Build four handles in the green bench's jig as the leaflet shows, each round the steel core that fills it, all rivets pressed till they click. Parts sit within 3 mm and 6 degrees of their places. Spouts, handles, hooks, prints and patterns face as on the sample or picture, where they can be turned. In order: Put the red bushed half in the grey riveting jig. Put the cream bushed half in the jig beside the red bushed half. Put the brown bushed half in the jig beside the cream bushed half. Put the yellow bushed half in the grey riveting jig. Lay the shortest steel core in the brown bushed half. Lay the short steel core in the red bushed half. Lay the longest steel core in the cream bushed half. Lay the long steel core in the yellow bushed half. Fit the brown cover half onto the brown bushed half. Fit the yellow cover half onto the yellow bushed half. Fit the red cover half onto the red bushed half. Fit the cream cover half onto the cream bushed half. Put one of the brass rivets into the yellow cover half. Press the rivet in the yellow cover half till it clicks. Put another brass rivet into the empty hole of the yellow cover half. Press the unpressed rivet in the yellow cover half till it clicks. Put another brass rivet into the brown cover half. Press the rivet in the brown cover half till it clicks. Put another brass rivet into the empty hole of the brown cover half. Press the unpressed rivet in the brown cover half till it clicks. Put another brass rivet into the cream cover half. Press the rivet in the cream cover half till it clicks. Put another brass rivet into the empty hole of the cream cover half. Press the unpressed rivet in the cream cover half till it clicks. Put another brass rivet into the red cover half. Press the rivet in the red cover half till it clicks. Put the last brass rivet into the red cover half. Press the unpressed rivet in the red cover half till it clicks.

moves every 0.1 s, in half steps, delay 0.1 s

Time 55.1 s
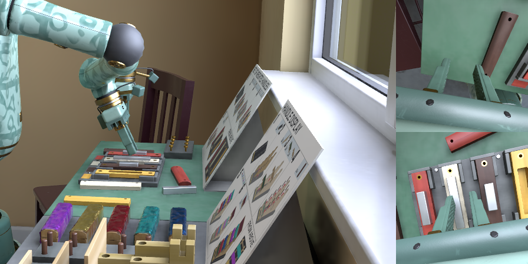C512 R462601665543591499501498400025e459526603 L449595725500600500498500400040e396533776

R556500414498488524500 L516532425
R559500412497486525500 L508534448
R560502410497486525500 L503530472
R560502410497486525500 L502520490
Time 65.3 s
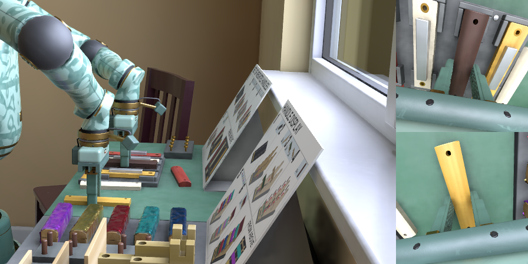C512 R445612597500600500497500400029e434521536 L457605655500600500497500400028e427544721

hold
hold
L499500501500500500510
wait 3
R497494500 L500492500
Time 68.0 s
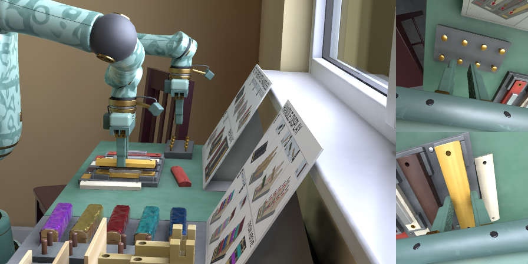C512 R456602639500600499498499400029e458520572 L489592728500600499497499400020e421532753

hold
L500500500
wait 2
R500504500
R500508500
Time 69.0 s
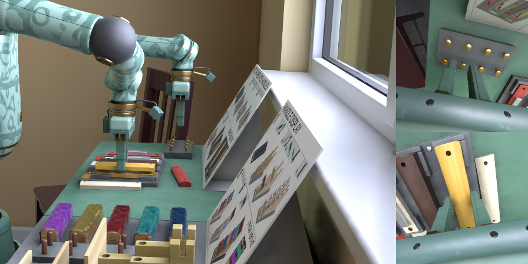C512 R456604639500600499499499400029e458522573 L490593729501600500497500400020e421533752

hold
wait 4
R499502499
hold
hold
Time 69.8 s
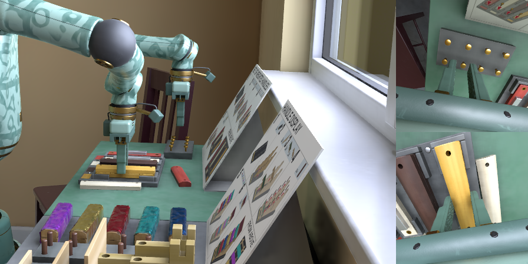C512 R456606639500600500499500400029e458523573 L490593729501600500497500400020e421533752

R499502499499500499510
hold
hold
R500498500500500500500
R499492501
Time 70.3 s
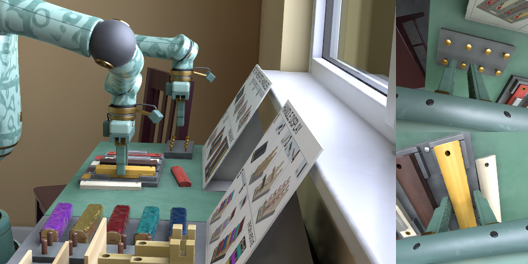C512 R456606639501600499498499400039e458523573 L490593729501600500497500400020e421533752

R500480500
R503472500500494500500
R511472503500482500500
R520480506500470500500
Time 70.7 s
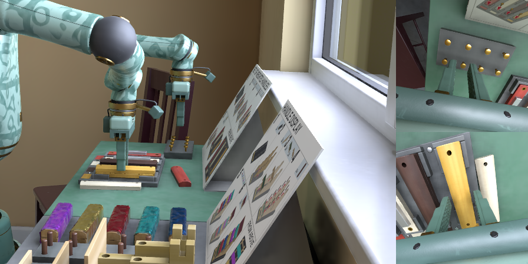C512 R457603639500600499500499400039e458521573 L490593729501600500497500400020e421533752

R524488507500464500500
R528492509500462500500
R527494507500462500500
R527496507500460500500
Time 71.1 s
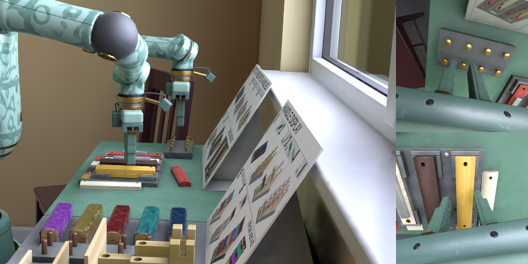C512 R462600641500600499524499403039e459519573 L490593729501600500497500400020e421533752

R525498509500460500500
R527498507500460500500
R527498507500462500500
R525498509500462500500
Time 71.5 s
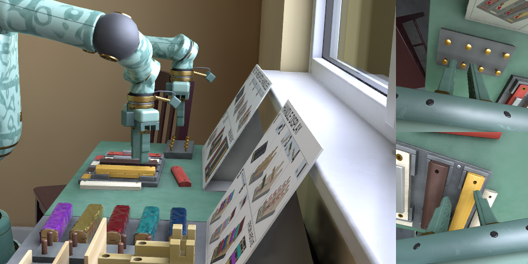C512 R468600642500600499552499414039e459520575 L490593729501600500497500400020e421533752

R525500509500460500500
R527500507501460499500
R527498507501462499500
R527498507499462499500
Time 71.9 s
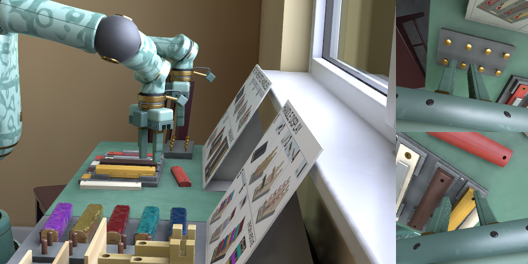C512 R473600644500600499574500433039e459521577 L490593729501600500497500400020e421533752

R527500507499460499500
R527500507500460500500
R527500507500462500500
R525500509501462499500
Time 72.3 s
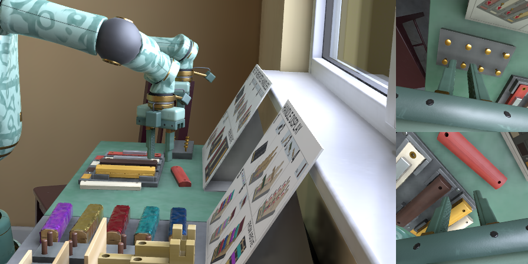C512 R479600646500600499590499457039e460522580 L490593729501600500497500400020e421533752

R525502509501460499500
R525504506500460500500
R527504507500462500500
R525506509501462499500
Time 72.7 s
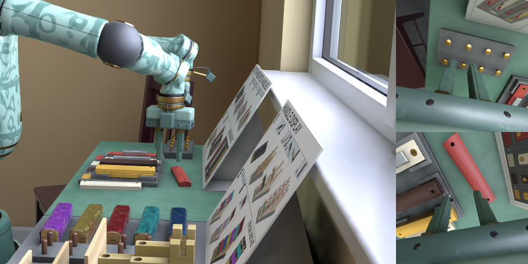C512 R485600647500600499599500485039e460524584 L490593729501600500497500400020e421533752

R527512507501460499500
R523516506499466499500
R516520504499476499500
R508518503500486500500
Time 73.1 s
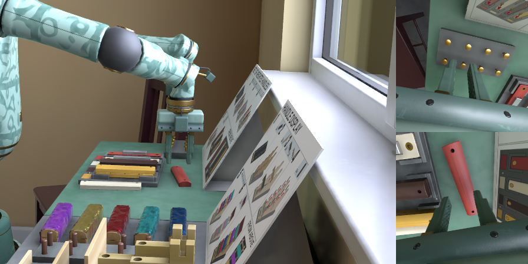C512 R491603649500600499599500513039e459527588 L490593729501600500497500400020e421533752

hold
hold
hold
hold
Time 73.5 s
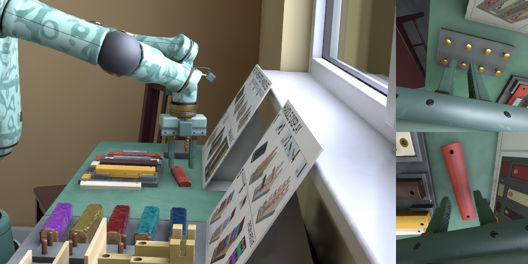C512 R492605649500600499598500519039e459529589 L490593729501600500497500400020e421533752

hold
R500498500
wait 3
R500506500501500499500
R500516500
R499524499
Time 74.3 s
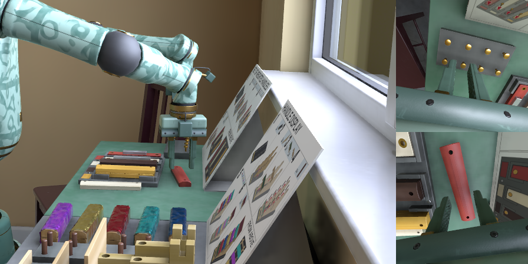C512 R492606649501600499598500519039e459529589 L490593729501600500497500400020e421533752

R499528501
R499524501
R497518500
R499510499
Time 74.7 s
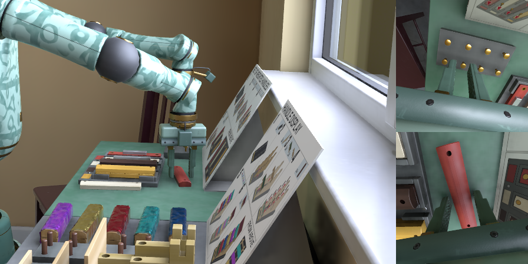C512 R492612649500600499598500519039e458532591 L490593729501600500497500400020e421533752

hold
hold
R500498500500500500461
hold
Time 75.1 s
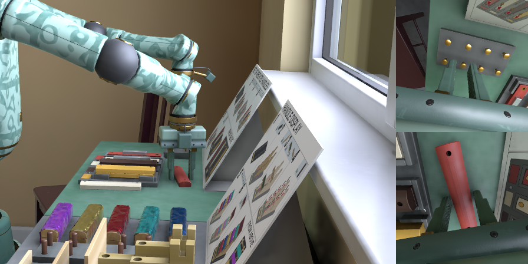C512 R492613649500600499598500519038e458533591 L490593729501600500497500400020e421533752

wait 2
R499496499
R499486499
R499472501500502500500
R490454510500512500500
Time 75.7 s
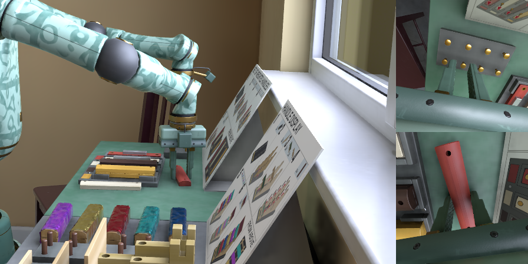C512 R492612649500600499598500519029e458533590 L490593729501600500497500400020e421533752

R481444518500524500500e511462497
R476454524500532500500
R474470525499536501500
R473482527499538501500
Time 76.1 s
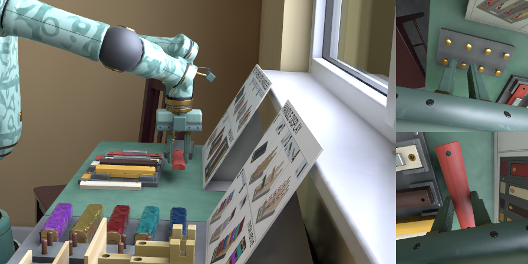C512 R489602652501600499600499504029e460526590 L490593729501600500497500400020e421533752

R473486529500538500500
R471492528501538501500
R473494527501538501500
R474496528500540500500
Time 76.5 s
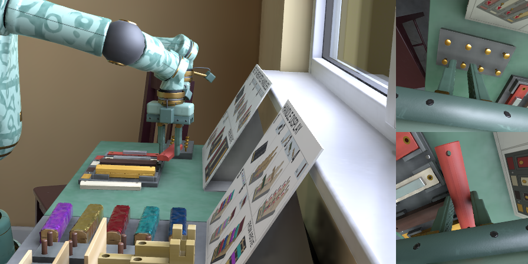C512 R484599658501600499597499475029e461524593 L490593729501600500497500400020e421533752

R474498528500540500500
R471500528500538500500
R473498527500538500500
R473498527500538500500
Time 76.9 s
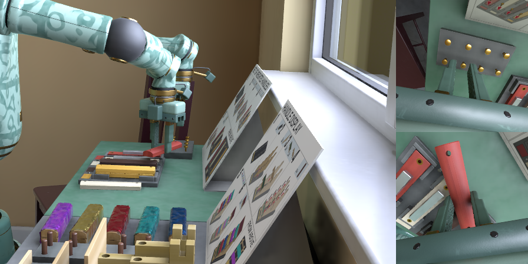C512 R478599664501600499586499448029e461523598 L490593729501600500497500400020e421533752

R473498527500538500500
R473498529501538501500
R474498528501540501500
R473500527500540500500
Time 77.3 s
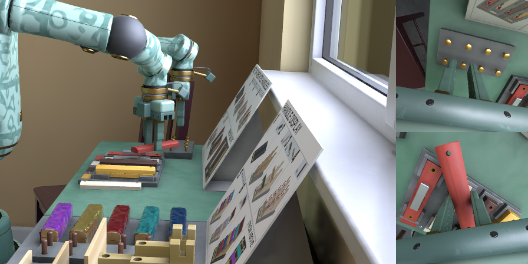C512 R473599670500600499568499426029e461522603 L490593729501600500497500400020e421533752

R473500527500538500500
R471500528500538500500
R473500527500538500500
R473500527500538500500
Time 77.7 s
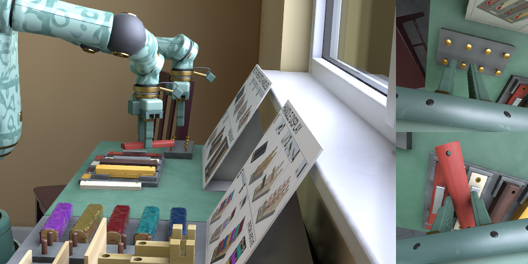C512 R467599676500600499544499410029e460521609 L490593729501600500497500400020e421533752

R474500528500540500500
R474502528500540500500
R473506527501538499500
R477510522501530499500
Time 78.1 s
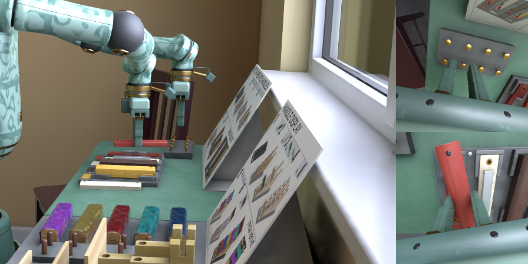C512 R462599682500600499516499401029e459520615 L490593729501600500497500400020e421533752

R484512515500522500500
R491508508500512500500
hold
hold
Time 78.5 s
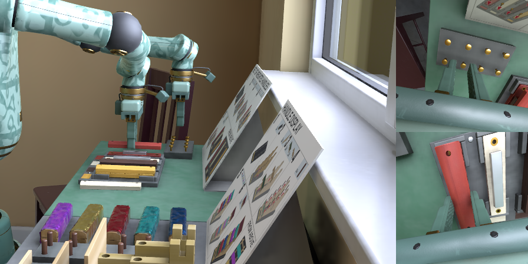C512 R458602686501600499498499400029e457521619 L490593729501600500497500400020e421533752

hold
R499504499
R497508497
R499512496
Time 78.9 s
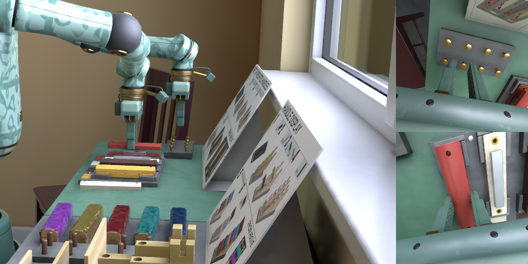C512 R458602686501600499498499400029e457521619 L490593729501600500497500400020e421533752

R499514499
R500514500
R500512500
hold
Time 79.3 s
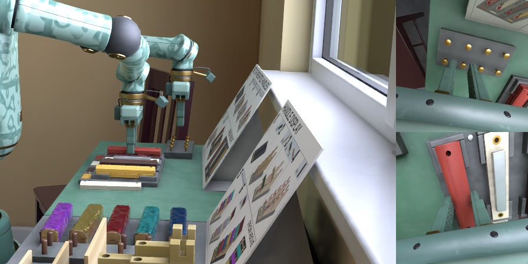C512 R458605685501600499498499400029e457523619 L490593729501600500497500400020e421533752

hold
hold
R497500500499500501510
hold
hold
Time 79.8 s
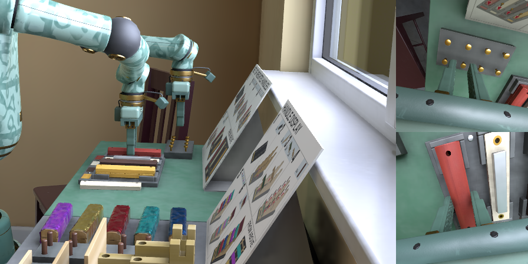C512 R458606685501600499498499400039e456524619 L490593729501600500497500400020e421533752

hold
R500496500
R500486500
R500472500 L500500497
R499460499 L502500487
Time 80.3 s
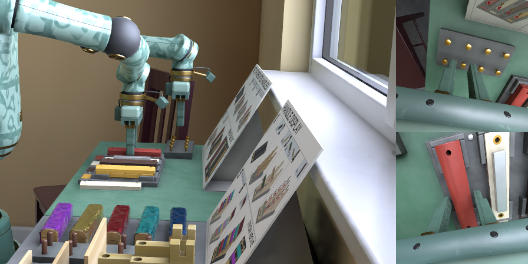C512 R458605686500600499498499400039e457523619 L490593729501600500497500400020e421533752

R499456496 L506498472
R499466476 L512498446
R499482450500500500497 L516500422
R498494421 L518510415
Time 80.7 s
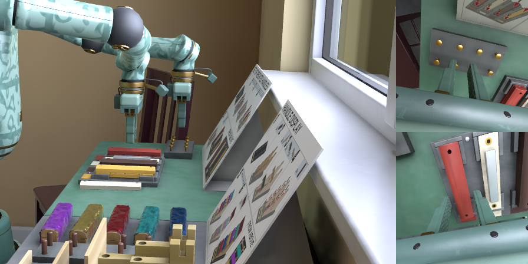C512 R458597684501600499498499400039e459517616 L491593723501600499497499400020e423533748

R495498401500498500500 L515520421
R495498390 L508528448
R497500388500498500500 L503526477
R496500387499498501500 L500516494
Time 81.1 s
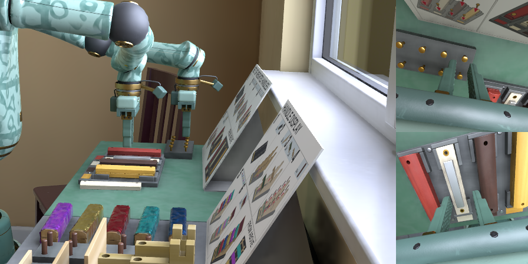C512 R457596664501600500499500400036e462515597 L495597707500600500497500400020e428535736

R496500384499498501500
R497504385
R497512391499498499500
R497524414
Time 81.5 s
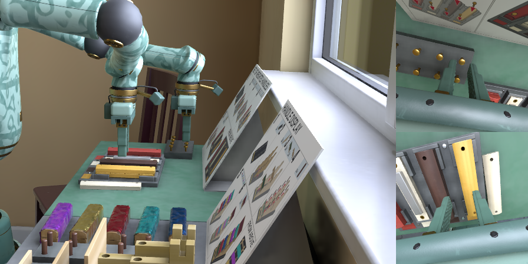C512 R456596640500600500501500400036e460513574 L495599706500600500497500400020e428535735

R496534439499498501500
R497536469
R500532489
R499518499
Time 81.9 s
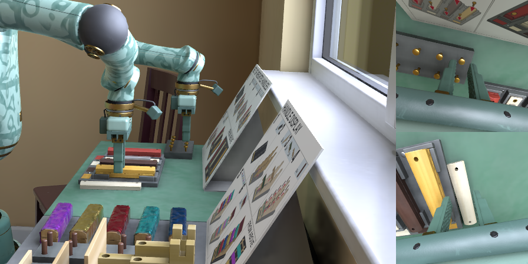C512 R456603627500600500502500400036e455516562 L495599706500600500497500400020e428536735

hold
hold
R500502500
R499506501
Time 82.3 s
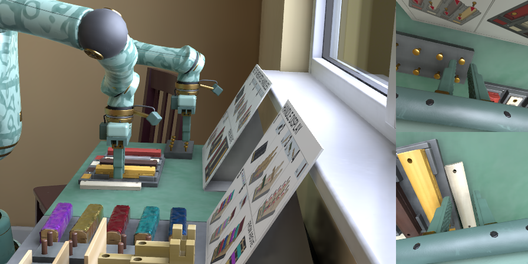C512 R456605626500600499502499400036e455518562 L495599706501600500497500400020e428536735

R499514501
R499518501
R499518501
R499512499
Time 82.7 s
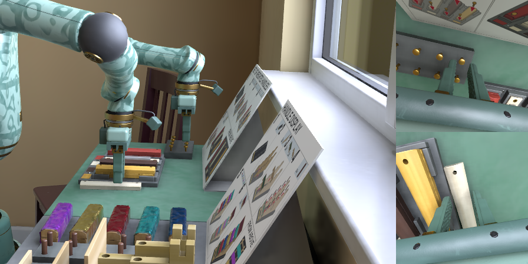C512 R456608627500600499502499400036e455519563 L495599706500600500497500400020e428536735

R499506493
R499502490
R499500487
R500498486
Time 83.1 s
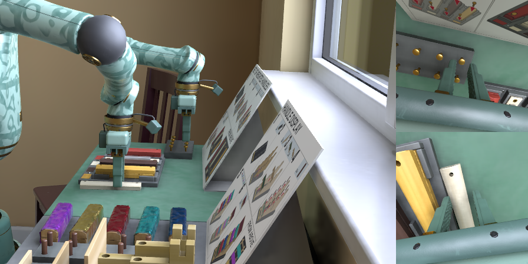C512 R455610625500600499502499400036e454521562 L495599706501600500497500400020e428536735

R500498486
R500500489
hold
R500500500
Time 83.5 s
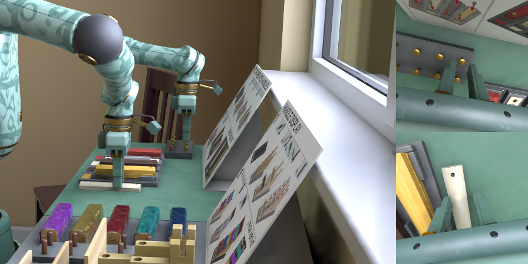C512 R456610623500600500502500400036e453520559 L495599706501600500497500400020e428536735

R499500504
R499502507e507496513
R500508506
R500512503
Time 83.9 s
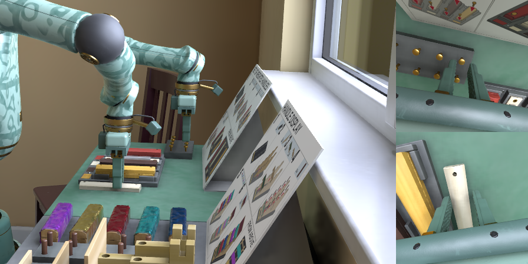C512 R456610624500600499502499400036e454520560 L495599706500600500497500400020e428536735

R499512499
R499508499
hold
R499500501
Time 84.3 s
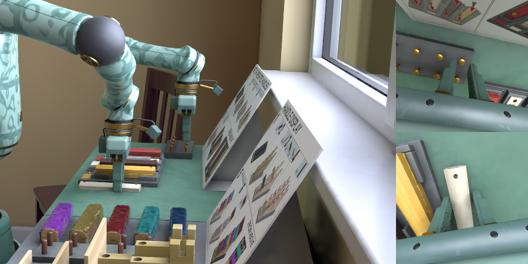C512 R456612623500600499502499400036e454521561 L495599706500600500497500400020e428536735

R499500501499500499464
hold
hold
hold
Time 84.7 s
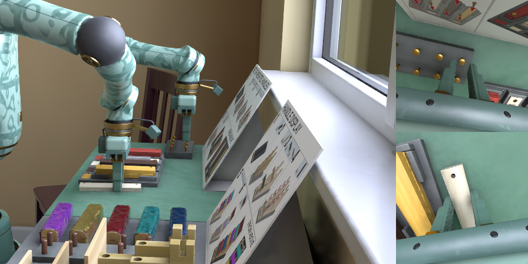C512 R456612624500600499502499400029e454521562 L495599707500600500497500400020e428536735

R500496500
R500486500
R500474500
R500454508
R501442524
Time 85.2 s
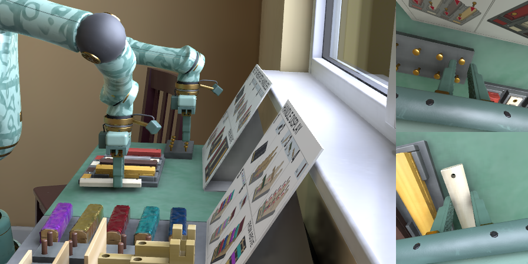C512 R456609624501600499502499400029e454520561 L495599706500600500497500400020e428536735

R508446554
R513462582501502501500
R517480598
R519494605500502500500
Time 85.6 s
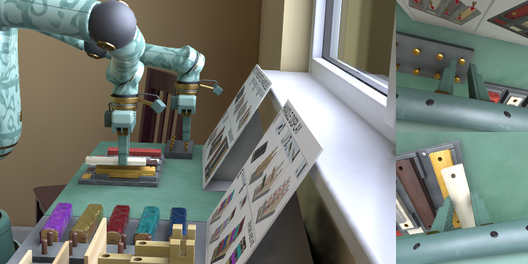C512 R458599637500600499501499400029e458514569 L495599707500600500497500400020e428536735

R517498606
R516500605501502499500
R516504596
R513508585501502499500
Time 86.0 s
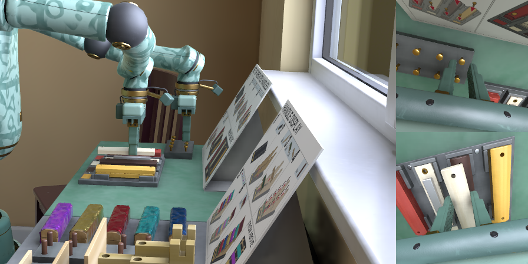C512 R462599659500600498500498400029e462515591 L495599707500600500497500400020e428536735

R509512558
R505514531501502499500
R503510511
hold
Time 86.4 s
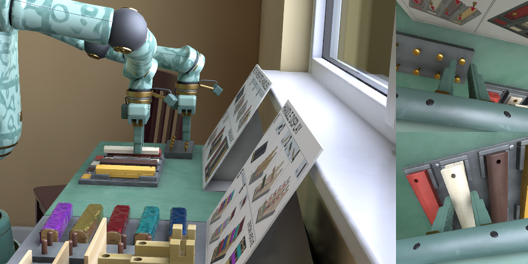C512 R464602670501600499498499400029e461518604 L495599707500600500497500400020e428536735

hold
hold
R497504497 L499508501
R497508497501502501500 L499518501500498500500
R497512497 L497524500
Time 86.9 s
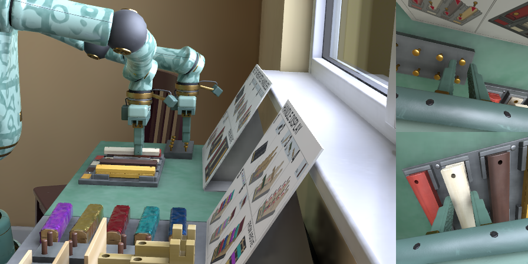C512 R464602670501600499498499400029e461519604 L495601707500600499498499400020e428536735

R500514497 L500522500
R499514499 L500512500
R500512500 L500502500500500500500
hold
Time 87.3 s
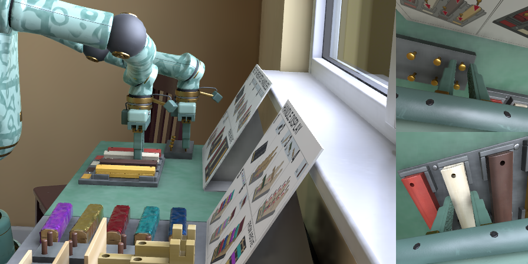C512 R464605670500600500497500400029e461521604 L495604707500600499498499400020e428537733

hold
hold
L499498501500500500479
hold
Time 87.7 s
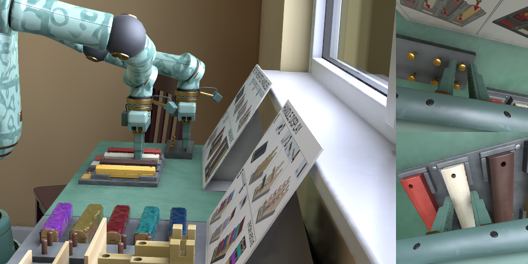C512 R464606670500600500497500400029e460522604 L495604707500600499498499400019e428537733

hold
L499500499
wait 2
R499500499500500500510
hold
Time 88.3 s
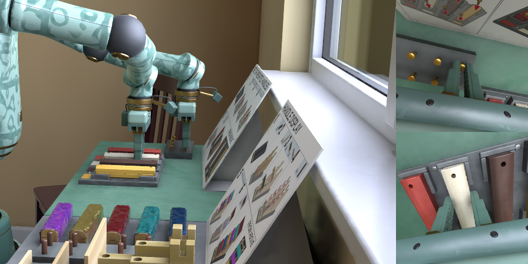C512 R464606670500600500497500400029e460522604 L495604707500600499498499400009e428537734

hold
hold
R499498501
R499488501
R499472499 L500496500
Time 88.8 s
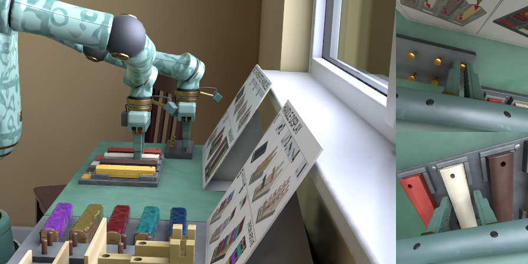C512 R464606670500600500497500400039e460522604 L495604707500600499498499400009e428537733

R500450494 L500486500
R499430490 L499470499
R496416473 L496450496
R492416452 L490438487
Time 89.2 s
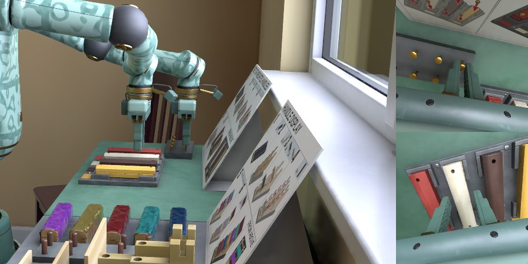C512 R464596669500600500497500400039e462515601 L495602707500600499498499400009e428537735

R488438428 L472446463
R487462409 L453460437
R487484398 L439478420
R486496394 L432492413
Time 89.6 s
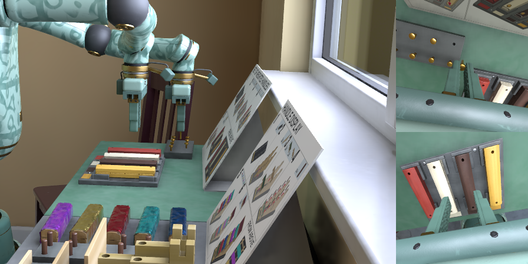C512 R462583655501600500497500400039e462505586 L489591699501600500498500400009e428534739

R486500394 L429500407
R486500394497498500500 L429500407
R486502394 L429500407
R486502394 L429500407
